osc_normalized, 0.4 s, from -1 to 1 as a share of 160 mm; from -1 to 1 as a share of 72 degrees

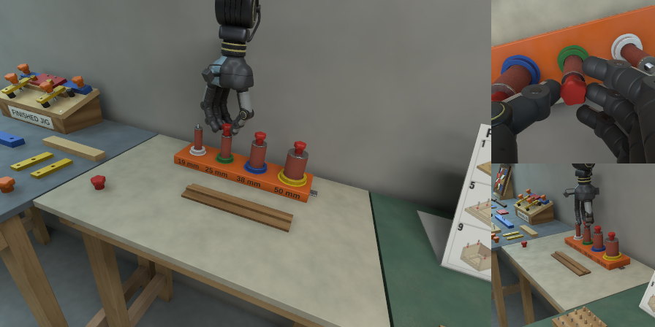R 685 -289 141, 0 0 -100, 52 86 0, 24, tips 0 -24 176, 30 18 177, 0 23 178, -30 16 176. Camera 49 -370 384, 87 2 -49, 9 -99 12

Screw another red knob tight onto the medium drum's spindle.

[0.004, 0.004, 0.009, 0.001, -0.005, -0.577, 0.88, 0.000, 0.000, 0.000, 0.000, 0.000, 0.000, 0.000, -0.011, 0.001, 0.000, -0.008, -0.004]
